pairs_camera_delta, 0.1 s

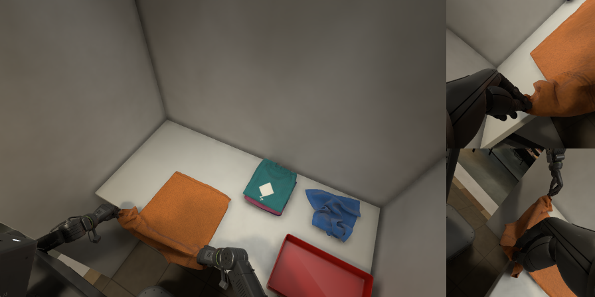R -68 445 917, -6 60 80, -94 -30 16, 0, tips 13 38 102, 19 48 105, 3 49 106, -11 43 102, -23 45 92. L -469 296 1038, 12 43 89, -43 83 -35, 0, tips 12 -44 103, 20 -36 104, 3 -46 107, -10 -38 102, -23 -40 92. Base. Camera 1069, -1 -62 -78

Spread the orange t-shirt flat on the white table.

R: position x=-4 y=+24 z=+15 rotation rx=+0.0 ry=+0.0 rz=-0.1 thumb thumb_x=+2 thumb_y=+14 thumb_z=-7 index index_x=-2 index_y=-11 index_z=-4 middle middle_x=+0 middle_y=-7 middle_z=-4 ring ring_x=+0 ring_y=+0 ring_z=+0 little little_x=+0 little_y=+0 little_z=+0 | L: position x=-5 y=+24 z=+16 rotation rx=+1.5 ry=+0.3 rz=-0.3 thumb thumb_x=+3 thumb_y=-17 thumb_z=-9 index index_x=-4 index_y=+6 index_z=-3 middle middle_x=+1 middle_y=+11 middle_z=-6 ring ring_x=+0 ring_y=-1 ring_z=+0 little little_x=+0 little_y=+0 little_z=+0 | base forward=+0 left=+0 turn_left=+0.0
